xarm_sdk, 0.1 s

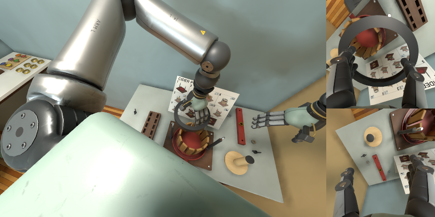R 497 -275 370, -1 0 -100, 0 100 0, 126, tips 0 -75 145, 23 74 147, 0 74 147, -23 74 147. L 428 60 321, 1 0 -100, 46 89 0, 112, tips 0 60 149, 23 -66 150, 0 -70 148, -23 -65 147. Base. Camera 115 36 802, 45 28 -85, 52 -85 0
right.set_servo_cartesian([496.8, -274.7, 369.7, 179.8, -0.5, -179.8])
right.set_gripper_position(850)
right.move_thumb(0.0, -75.3, 145.1)
right.move_index(23.0, 73.7, 146.7)
right.move_middle(0.0, 73.7, 146.7)
right.move_ring(-23.0, 73.7, 146.7)
left.set_servo_cartesian([428.4, 59.6, 321.1, 179.8, 0.3, 152.7])
left.set_gripper_position(757)
left.move_thumb(0.0, 59.9, 149.0)
left.move_index(23.0, -65.9, 149.5)
left.move_middle(0.0, -70.1, 148.4)
left.move_ring(-23.0, -65.3, 146.9)
base.move(0.0, 0.0, 0.0)

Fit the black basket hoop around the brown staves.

right.set_servo_cartesian([496.5, -275.5, 369.8, 179.8, -0.4, -179.8])
right.move_index(23.0, 73.6, 146.8)
right.move_middle(0.0, 73.6, 146.8)
right.move_ring(-23.0, 73.6, 146.8)
left.set_servo_cartesian([399.2, 14.1, 299.1, 180.3, 0.2, 143.2])
left.set_gripper_position(850)
left.move_thumb(0.0, 106.9, 122.3)
left.move_index(23.0, -103.5, 129.1)
left.move_middle(0.0, -88.9, 139.4)
left.move_ring(-23.0, -100.9, 130.5)
